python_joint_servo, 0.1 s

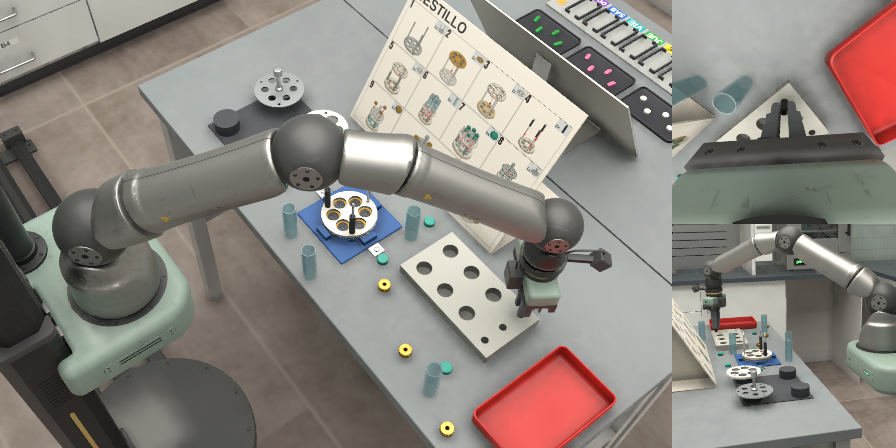R joints 39 55 -3 60 3 65 -7, 553 -437 901, 0 0 -100, -57 -82 0, 10. Torso joints 505. Base. Camera -67 -767 2004, 35 47 -81, 81 -59 0
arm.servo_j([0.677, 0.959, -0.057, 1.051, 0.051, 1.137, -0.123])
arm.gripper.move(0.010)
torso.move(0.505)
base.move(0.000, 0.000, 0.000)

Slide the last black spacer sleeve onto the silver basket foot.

arm.servo_j([0.676, 0.949, -0.058, 1.047, 0.050, 1.151, -0.123])
arm.gripper.move(0.007)
